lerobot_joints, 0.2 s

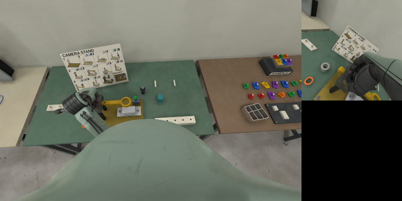R joints -44 8 118 -21 -95 28, 484 308 240, 0 0 -100, 99 14 0, 22, tips 13 34 148, 31 74 149, 9 77 150, -13 50 71. Torso joints 840. Base. Camera 95 -2 942, 49 -3 -87, -6 -100 0
{"j1.pos": -43.5, "j2.pos": 8.2, "j3.pos": 118.4, "j4.pos": -20.6, "j5.pos": -94.7, "j6.pos": 28.0, "grip.pos": 19, "thumb_x.pos": 13.2, "thumb_y.pos": 34.3, "thumb_z.pos": 147.9, "index_x.pos": 31.0, "index_y.pos": 73.6, "index_z.pos": 149.3, "middle_x.pos": 9.0, "middle_y.pos": 77.3, "middle_z.pos": 150.2, "ring_x.pos": -13.5, "ring_y.pos": 50.0, "ring_z.pos": 70.6, "t1.pos": 839.7, "forward.pos": 0.0, "left.pos": 0.0, "turn_left.pos": 0.0}

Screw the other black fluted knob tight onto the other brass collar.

{"j1.pos": -45.4, "j2.pos": 9.0, "j3.pos": 117.3, "j4.pos": -25.4, "j5.pos": -97.3, "j6.pos": 35.1, "grip.pos": 6, "thumb_x.pos": 25.2, "thumb_y.pos": 59.3, "thumb_z.pos": 140.9, "index_x.pos": 29.0, "index_y.pos": 63.1, "index_z.pos": 146.4, "middle_x.pos": 6.9, "middle_y.pos": 61.4, "middle_z.pos": 144.4, "ring_x.pos": -13.5, "ring_y.pos": 51.0, "ring_z.pos": 67.6, "t1.pos": 839.7, "forward.pos": 0.0, "left.pos": 0.0, "turn_left.pos": 0.0}
